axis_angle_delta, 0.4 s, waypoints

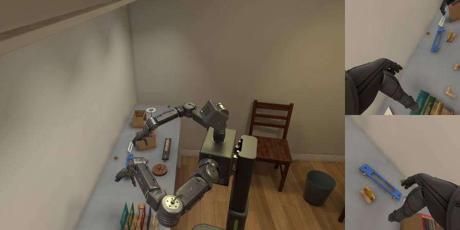R 621 -143 1028, 1 -3 -100, 94 34 -1, 72, tips 12 -3 104, 19 82 105, 5 82 105, -8 34 56, -18 33 49. L 481 291 1129, 0 0 -100, -98 20 0, 81, tips 13 10 103, 18 -89 104, 3 -90 105, -11 -90 102, -24 -88 86. Base. Camera -68 1080 2079, 29 -81 -50, -94 -33 -2

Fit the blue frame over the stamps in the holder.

right position: 6.7 6.9 -4.6; rotation: 0.92 -0.06 0.39 2.2; gripper: 7.2; thumb: 0.0 0.0 0.0; middle: 0.0 0.0 0.0; ring: 0.0 0.0 0.0; little: 0.0 0.0 0.0
left position: 0.0 0.0 0.0
base: 0.0 0.0 0.0
